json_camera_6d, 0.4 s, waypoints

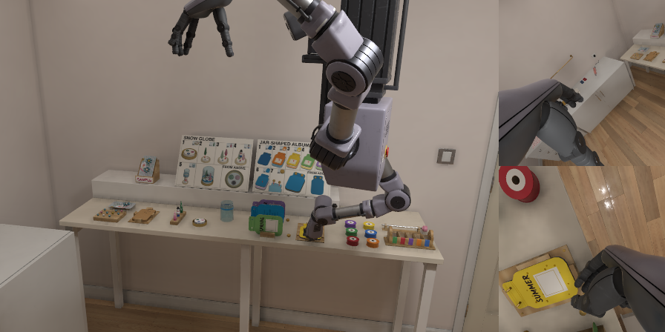R 282 301 1981, -32 15 93, 13 98 -12, 12, tips 15 33 125, 22 61 125, 5 60 125, -11 40 66, -27 37 59. L -98 -260 948, -2 96 29, 93 13 -35, 96, tips 15 12 123, 26 -105 124, 5 -106 125, -16 -106 122, -40 -102 103. Base. Camera 1783, 2 -96 -29
{"right": {"position": [0.282, 0.301, 1.981], "rotation": [0.938, -0.082, 0.336, 0.128, 0.985, -0.117], "gripper": 0.012, "thumb": [0.015, 0.033, 0.125], "index": [0.022, 0.061, 0.125], "middle": [0.005, 0.060, 0.125], "ring": [-0.011, 0.040, 0.066], "little": [-0.027, 0.037, 0.059]}, "left": {"position": [-0.098, -0.260, 0.948], "rotation": [0.375, -0.262, 0.889, 0.927, 0.130, -0.352], "gripper": 0.096, "thumb": [0.015, 0.012, 0.123], "index": [0.026, -0.105, 0.124], "middle": [0.005, -0.106, 0.125], "ring": [-0.016, -0.106, 0.122], "little": [-0.040, -0.102, 0.103]}, "base": [0.000, 0.000, 0.000]}

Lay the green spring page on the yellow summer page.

{"right": {"position": [0.275, 0.288, 1.983], "rotation": [0.769, -0.437, 0.467, 0.406, 0.898, 0.171], "gripper": 0.013, "thumb": [0.015, 0.033, 0.124], "index": [0.022, 0.061, 0.126], "middle": [0.005, 0.060, 0.126], "ring": [-0.011, 0.040, 0.066], "little": [-0.027, 0.038, 0.059]}, "left": {"position": [-0.098, -0.260, 0.948], "rotation": [0.375, -0.262, 0.889, 0.927, 0.130, -0.352], "gripper": 0.096, "thumb": [0.015, 0.012, 0.123], "index": [0.026, -0.105, 0.124], "middle": [0.005, -0.106, 0.125], "ring": [-0.016, -0.106, 0.122], "little": [-0.040, -0.102, 0.103]}, "base": [0.000, 0.000, 0.000]}
